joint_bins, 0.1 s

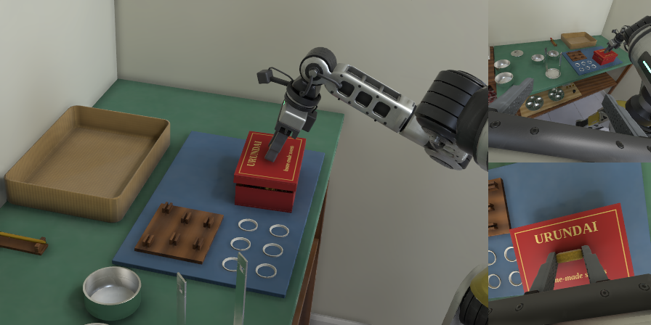R joints -49 17 89 107 -122 91 -10, -4 -632 102, 21 -27 -94, -79 -62 0, 39. L joints 38 53 -4 141 -63 72 -16, 271 91 385, 6 -91 -41, -100 -3 -8, 110. Torso joints 437. Base. Camera 941 270 878, -59 -61 -53, -74 67 5

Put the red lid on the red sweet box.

128 128 127 127 128 127 126 85 128 128 128 128 128 128 128 255 128 128 128 128
